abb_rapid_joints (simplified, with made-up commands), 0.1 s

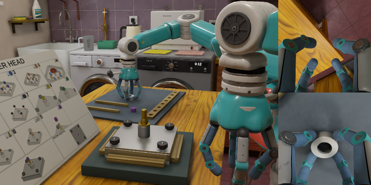R joints 64 101 -71 102 -79 75 -49, 397 -531 27, 1 0 -100, -43 -90 0, 40, tips 0 -27 123, 26 0 123, 0 27 123, -27 0 123. L joints 95 85 -71 123 -70 91 -145, 380 302 145, 1 0 -100, -91 41 -1, 38, tips 0 26 123, 26 0 123, 0 -26 123, -26 0 123. Torso joints 333. Base. Camera 606 666 383, -20 -94 -27, -98 21 -1
T_ROB_R: MoveAbsJ [64.2,101.4,-70.8,102.2,-78.6,74.7,-48.8], v10, fine, tool0;
T_ROB_R: g_MoveTo 40.2;
T_ROB_R: Set_thumb [0.0,-26.6,123.2];
T_ROB_R: Set_index [26.3,0.0,123.0];
T_ROB_R: Set_middle [0.0,27.0,123.2];
T_ROB_R: Set_ring [-27.2,0.0,123.2];
T_ROB_L: MoveAbsJ [94.8,84.9,-71.0,122.7,-70.3,91.4,-144.6], v10, fine, tool0;
T_ROB_L: g_MoveTo 38.0;
T_ROB_L: Set_thumb [0.0,25.9,123.1];
T_ROB_L: Set_index [26.1,0.0,122.8];
T_ROB_L: Set_middle [0.0,-25.5,122.8];
T_ROB_L: Set_ring [-25.6,0.0,122.9];
Set_torso [333.2];
Set_base [0.0,0.0,0.0];

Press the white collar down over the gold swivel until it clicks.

T_ROB_R: MoveAbsJ [64.3,101.4,-70.8,102.2,-78.5,74.8,-48.8], v10, fine, tool0;
T_ROB_R: g_MoveTo 20.2;
T_ROB_R: Set_thumb [0.0,-5.7,113.1];
T_ROB_R: Set_index [-3.6,0.0,107.4];
T_ROB_R: Set_middle [0.0,-1.9,107.6];
T_ROB_R: Set_ring [1.7,0.0,107.6];
T_ROB_L: g_MoveTo 38.9;
T_ROB_L: Set_thumb [0.0,26.1,122.9];
T_ROB_L: Set_index [26.3,0.0,122.9];
T_ROB_L: Set_middle [0.0,-25.4,122.5];
T_ROB_L: Set_ring [-25.4,0.0,122.1];
